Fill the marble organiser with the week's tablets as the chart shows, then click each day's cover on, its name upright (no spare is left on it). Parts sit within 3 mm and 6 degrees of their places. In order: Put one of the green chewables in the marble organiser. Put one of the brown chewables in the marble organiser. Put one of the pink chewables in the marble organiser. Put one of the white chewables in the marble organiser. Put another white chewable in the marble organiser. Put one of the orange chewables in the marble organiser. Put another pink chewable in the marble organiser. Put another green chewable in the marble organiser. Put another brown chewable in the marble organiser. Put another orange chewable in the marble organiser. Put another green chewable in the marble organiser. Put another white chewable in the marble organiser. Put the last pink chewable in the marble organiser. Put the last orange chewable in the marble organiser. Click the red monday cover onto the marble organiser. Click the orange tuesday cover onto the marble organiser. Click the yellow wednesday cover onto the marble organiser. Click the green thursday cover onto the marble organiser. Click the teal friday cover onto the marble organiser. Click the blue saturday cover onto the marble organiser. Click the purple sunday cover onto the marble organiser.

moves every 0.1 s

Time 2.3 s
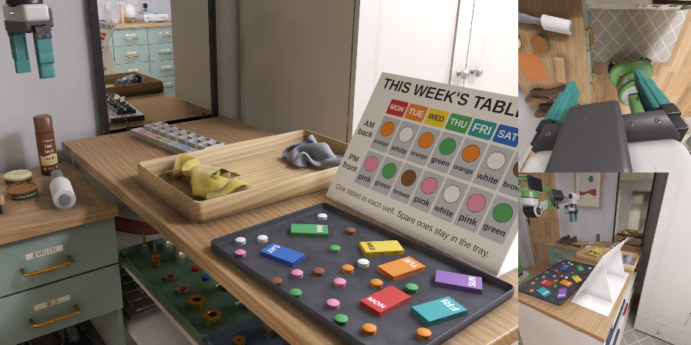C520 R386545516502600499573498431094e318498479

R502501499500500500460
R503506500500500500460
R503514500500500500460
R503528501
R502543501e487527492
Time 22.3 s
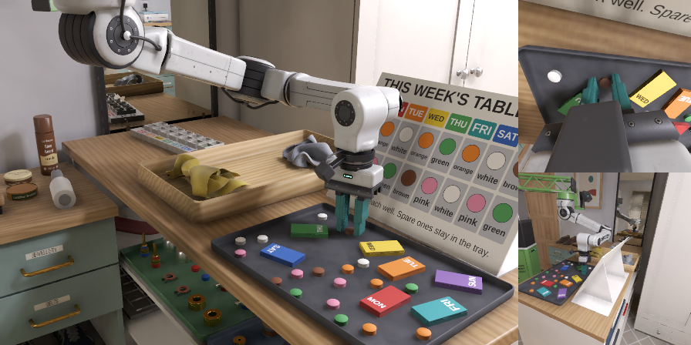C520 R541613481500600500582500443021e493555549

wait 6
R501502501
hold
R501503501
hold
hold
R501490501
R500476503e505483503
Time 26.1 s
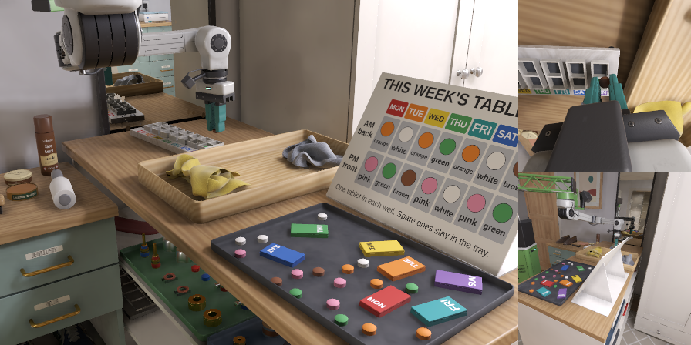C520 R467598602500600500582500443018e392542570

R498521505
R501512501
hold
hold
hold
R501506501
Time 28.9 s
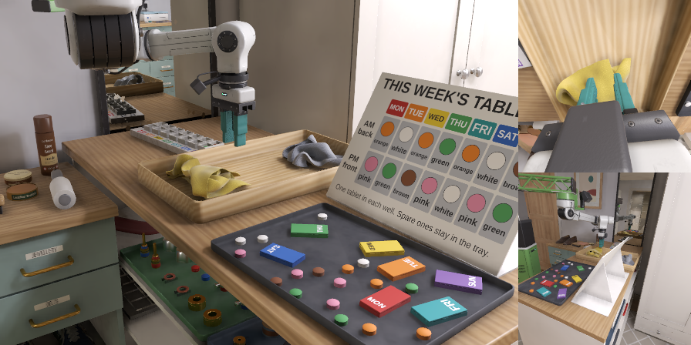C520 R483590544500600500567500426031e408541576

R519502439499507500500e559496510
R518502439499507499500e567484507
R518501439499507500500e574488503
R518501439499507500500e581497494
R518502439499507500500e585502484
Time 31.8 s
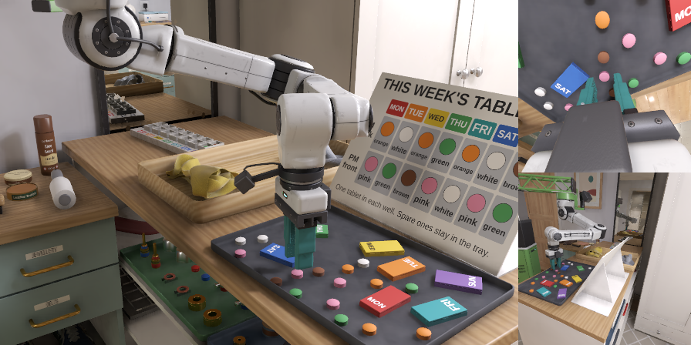C520 R513607441500600500534500406031e512551525

R500502501
hold
R500506501
R500514501
R500518501500500500495
R500514501
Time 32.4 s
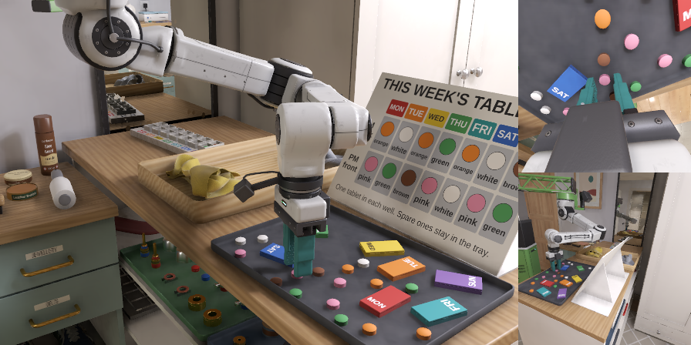C520 R513611441500600500534500406031e511553525

R500508501
R501504501
hold
hold
R500501501500500500475
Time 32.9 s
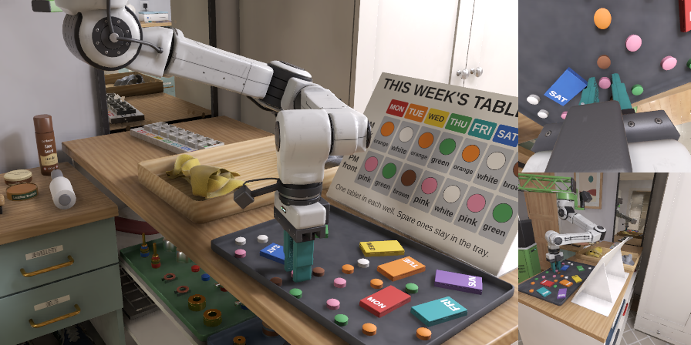C520 R513613441500600500534500406026e511555525

hold
hold
R501502501
Re503494498
hold
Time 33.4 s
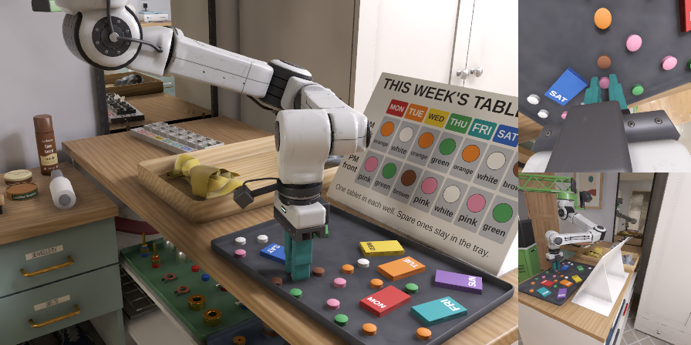C520 R513613441500600500534500406017e511554525

hold
hold
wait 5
R500490501
R500476503
R500461511
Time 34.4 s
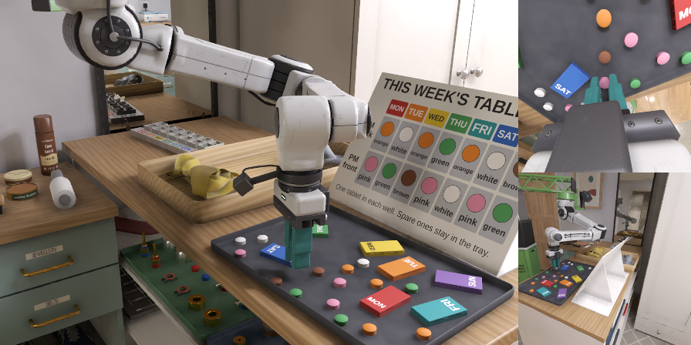C520 R513608442500600500534500406017e511551525

R499454522e501470517
R496460538e491472532
R493472551500500501500e479478544
R490487561
R489497566
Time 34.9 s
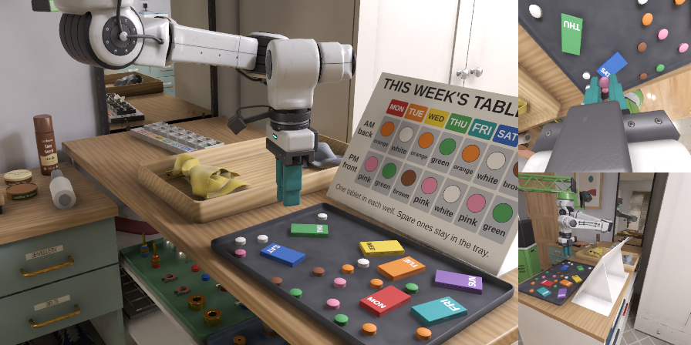C520 R509590466500600499534499406017e502541545

R488502568
R487502568e439493552
R485502567e433489548
R484502566
R483502566
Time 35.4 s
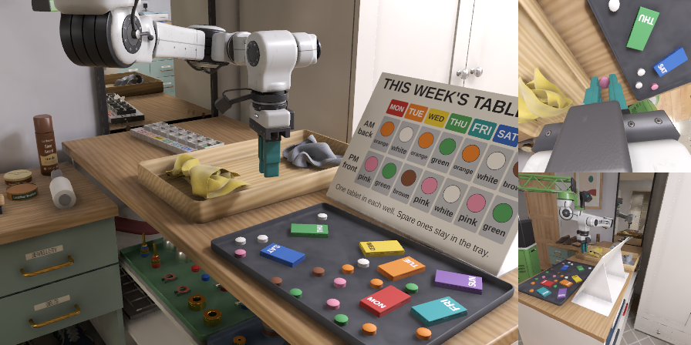C520 R501590500500600499533499406017e466540572

R483502566
R481502565
R480502564e424488510
R479502564e428486503
R478501564
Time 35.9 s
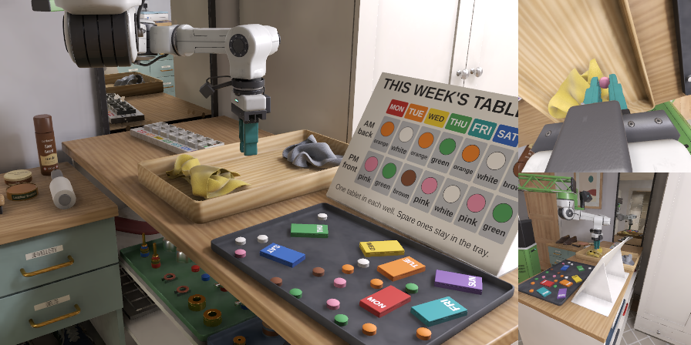C520 R490590534500600499534499406017e424536580

R476501564
R475502563
R474502562
R474502562e457496486
R472502561e463498485
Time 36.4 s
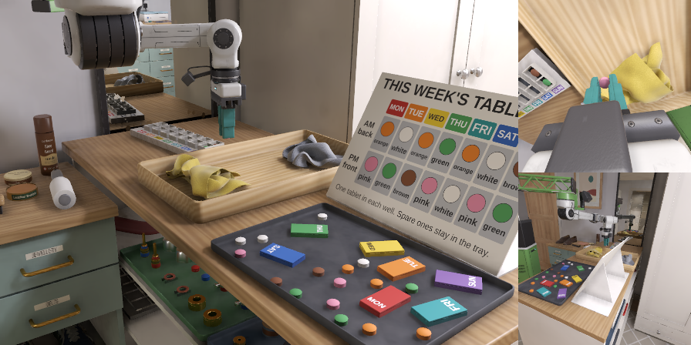C520 R477590563500600499534499406017e396535573

R471502561e470500486
R470501561e474500487
R469503560e479499489
R469508556e483496491
R472516550
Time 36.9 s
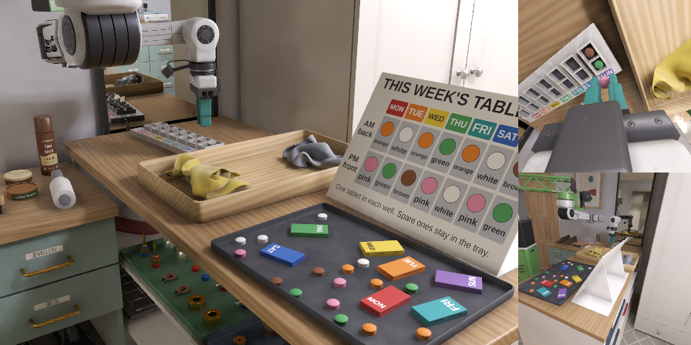C520 R459592597500600499534499406017e384536567

R479524539
R486529527
R493527513
R498521505
R501512501
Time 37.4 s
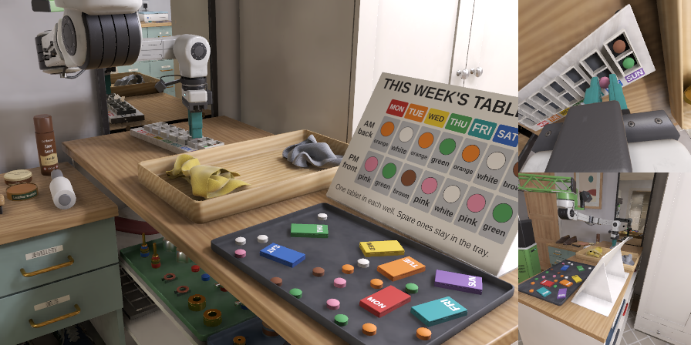C520 R453603606500600500534500406017e383542565

hold
hold
hold
R501506501
R501509501500500500513
R501508501
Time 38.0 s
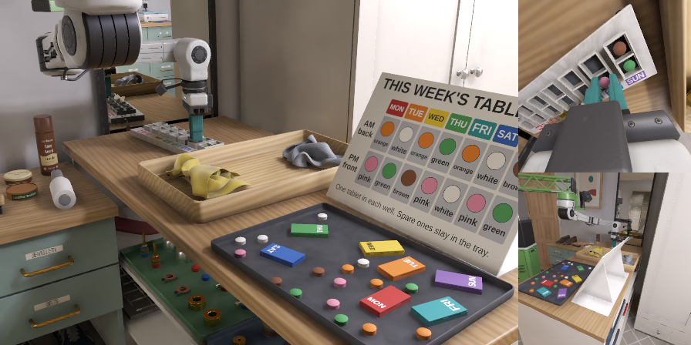C520 R453605606500600500534500406017e383543565

hold
hold
hold
hold
R501491501
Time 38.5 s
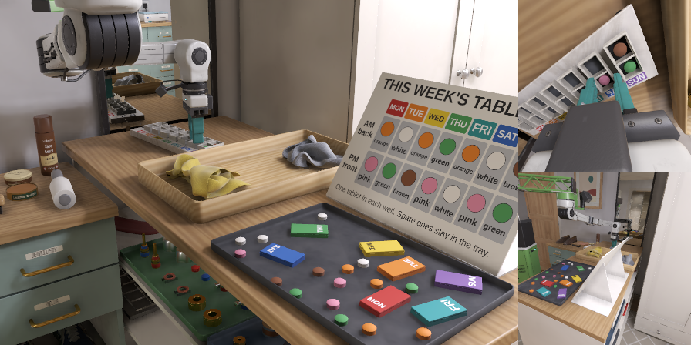C520 R454606606500600500534500406030e383544565

R502479499e496480502
R506469493
R512467484
R521475471
R529488459
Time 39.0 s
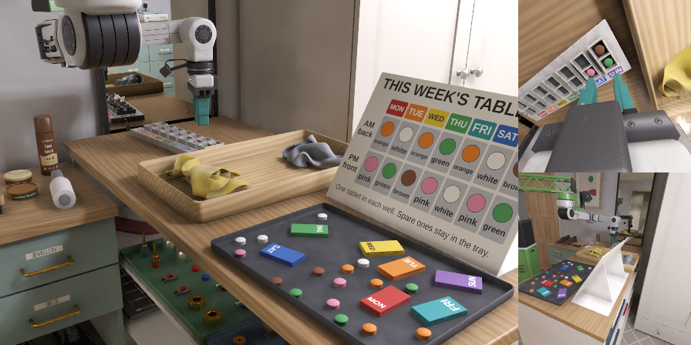C520 R460591597500600500534500406030e383536567

R535497451e513496508
R537501448
R538502446
R538502446
R538501446e538499515
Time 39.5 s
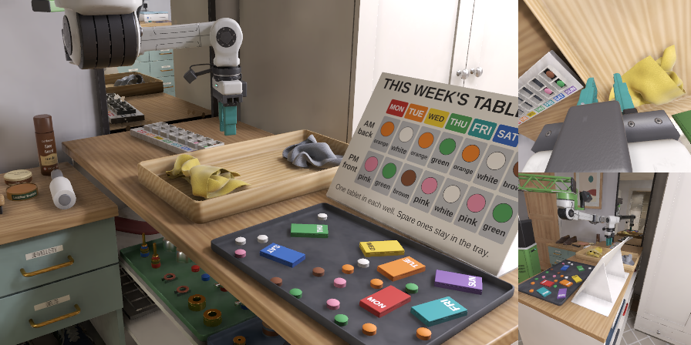C520 R480590569500600501534501406030e396538573

R538502445
R538502445
R539502446
R539501446e562500508
R538502445e567499503
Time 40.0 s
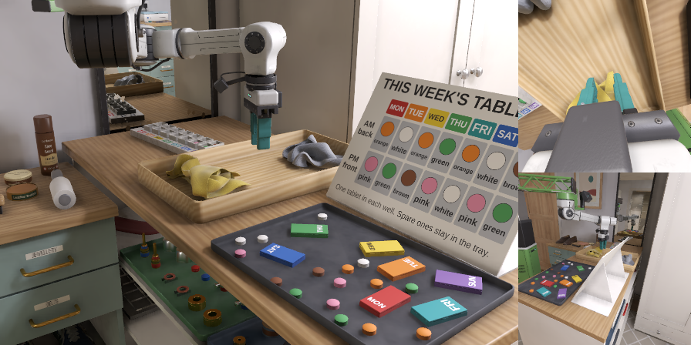C520 R500590539500600500534500406030e424540579

R538502445e570500498
R538502446e571502492
R538501446e573499485
R538503446e571500479
R536511449e564503475
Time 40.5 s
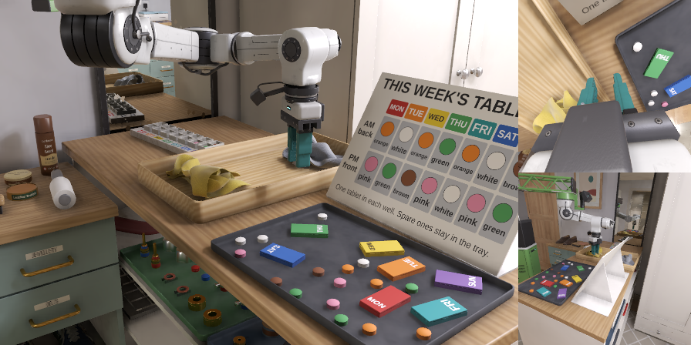C520 R520590510499600500534500406030e462541574

R532520455e554507473
R524530466
R517536477
R509534489
R503526497
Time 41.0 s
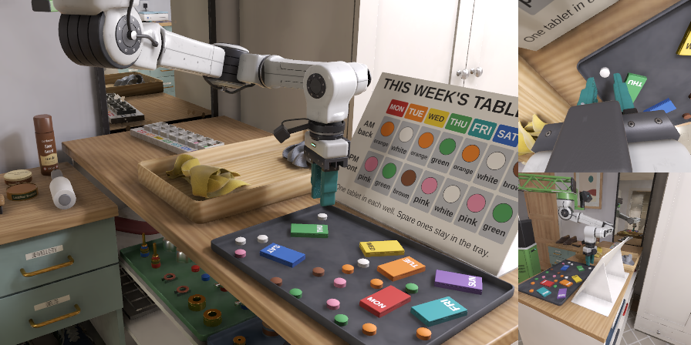C520 R529604497499600500534500406030e479549563

R501515501
hold
hold
R500501501
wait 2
R501510501
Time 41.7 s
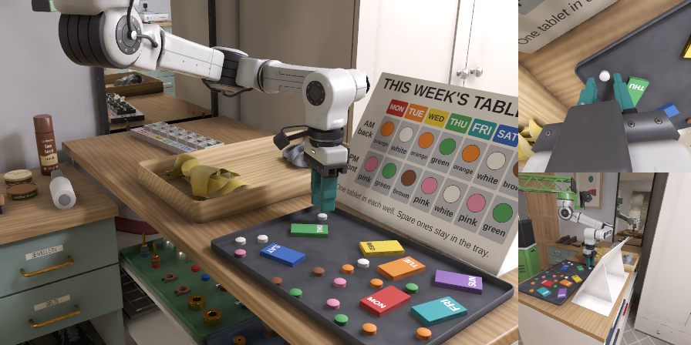C520 R529608497500600500534500406030e478551563

R501517501500500500495
R501516501
R501511501e501499500
hold
hold
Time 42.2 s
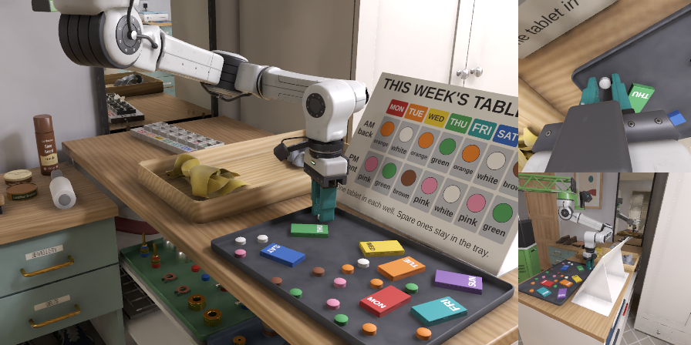C520 R529613497500600500534500406025e478554562

hold
R500502500500500500475
hold
hold
hold
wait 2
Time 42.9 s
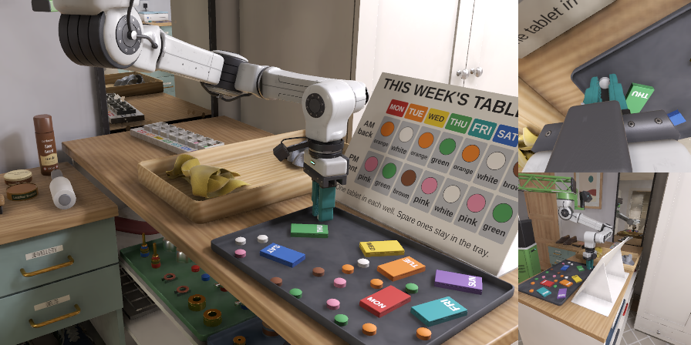C520 R529613497500600500534500406018e478554562

R501489501
R500475503
R495461510
R490455519e490469516
R482460533
